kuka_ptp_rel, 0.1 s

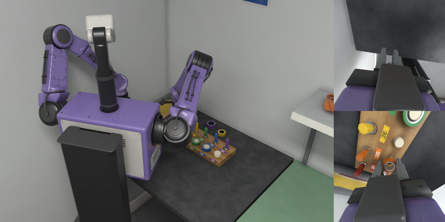R joints 126 6 22 99 131 42 -67, 500 -141 73, 1 0 -100, -99 -11 -1, 38. L joints 153 8 32 129 -25 -42 39, 361 100 168, 0 0 -100, -48 -88 0, 20. Torso joints 771. Base. Camera -874 -492 1159, 79 24 -57, 28 -96 -2

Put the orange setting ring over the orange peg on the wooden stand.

R: PTP_REL {A1 -0.35, A2 -0.07, A3 -0.05, A4 -0.17, A5 -0.07, A6 -0.21, A7 0.12}
R: GRIP(30.1)
